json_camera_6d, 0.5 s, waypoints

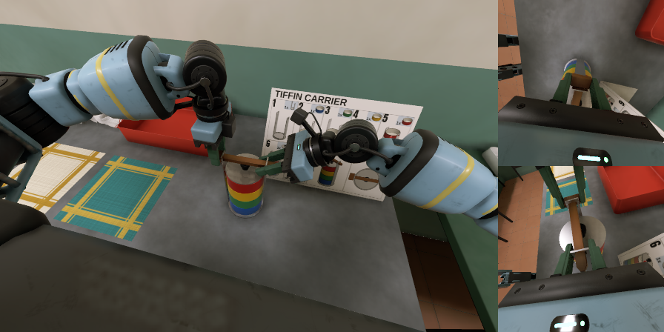R 34 -1 477, -79 23 58, 24 -74 62, 28. L -77 -29 482, -2 64 77, 23 -74 63, 35. Base. Head 14 50. Camera 564, 0 -64 -77
{"right": {"position": [0.034, -0.001, 0.477], "rotation": [-0.568, -0.630, -0.529, 0.243, -0.743, 0.624], "gripper": 0.028}, "left": {"position": [-0.077, -0.029, 0.482], "rotation": [-0.973, -0.188, 0.137, 0.231, -0.744, 0.627], "gripper": 0.035}, "base": [0.000, 0.000, 0.000], "head": [0.244, 0.873]}

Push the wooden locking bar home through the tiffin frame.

{"right": {"position": [0.035, 0.000, 0.476], "rotation": [-0.560, -0.633, -0.535, 0.237, -0.741, 0.629], "gripper": 0.018}, "left": {"position": [-0.080, -0.030, 0.482], "rotation": [-0.972, -0.181, 0.152, 0.237, -0.743, 0.626], "gripper": 0.000}, "base": [0.000, 0.000, 0.000], "head": [0.243, 0.872]}
